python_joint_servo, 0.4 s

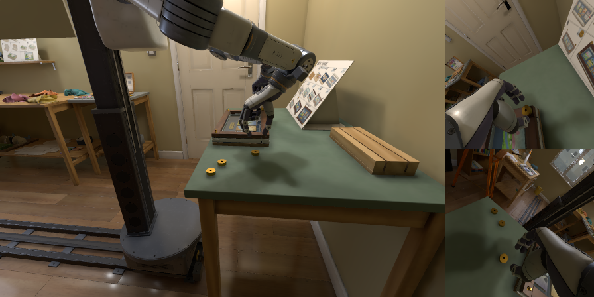R joints 52 45 -72 80 89 -105 -141, 436 -305 877, 0 0 -100, -99 10 0, 32, tips 15 23 124, 24 70 125, 6 70 125, -10 40 66, -21 39 59. L joints 60 6 -80 63 44 -115 151, 557 96 890, 0 0 -100, 13 -99 0, 33, tips 15 -22 124, 24 -71 126, 6 -71 125, -10 -41 66, -21 -39 60. Torso joints 808. Base. Camera 302 -887 1078, 4 92 -40, 100 -6 -3
right.servo_j([0.907, 0.791, -1.249, 1.390, 1.552, -1.834, -2.462])
right.gripper.move(0.032)
right.move_thumb(0.015, 0.023, 0.124)
right.move_index(0.024, 0.070, 0.125)
right.move_middle(0.006, 0.070, 0.125)
right.move_ring(-0.010, 0.040, 0.066)
right.move_little(-0.021, 0.039, 0.059)
left.servo_j([1.047, 0.107, -1.400, 1.093, 0.759, -2.005, 2.638])
left.gripper.move(0.033)
left.move_thumb(0.015, -0.022, 0.124)
left.move_index(0.024, -0.071, 0.126)
left.move_middle(0.006, -0.071, 0.125)
left.move_ring(-0.010, -0.041, 0.066)
left.move_little(-0.021, -0.039, 0.060)
torso.move(0.808)
base.move(0.000, 0.000, 0.000)

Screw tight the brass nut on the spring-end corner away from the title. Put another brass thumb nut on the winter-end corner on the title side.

right.servo_j([0.905, 0.789, -1.307, 1.351, 1.522, -1.795, -2.555])
right.move_middle(0.006, 0.071, 0.125)
right.move_ring(-0.010, 0.040, 0.065)
left.servo_j([1.046, 0.108, -1.400, 1.096, 0.760, -2.007, 2.639])
left.move_thumb(0.015, -0.022, 0.125)
